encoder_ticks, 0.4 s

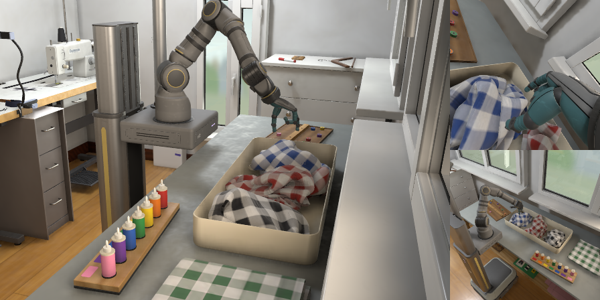R joints -36 33 -66 118 87 54 -102, 487 -63 162, 2 6 -100, 93 37 5, 42, tips 13 3 104, 13 79 105, 5 37 63. Torso joints 553. Base. Camera 722 -1522 580, -27 91 -32, 95 30 2
1638,2423,1301,3390,3043,2668,891,42,13,3,104,13,79,105,5,37,63,553,0,0,2048

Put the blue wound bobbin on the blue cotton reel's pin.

1524,2448,1363,3343,3069,2631,1066,20,13,17,104,13,60,105,5,37,63,553,0,0,2048
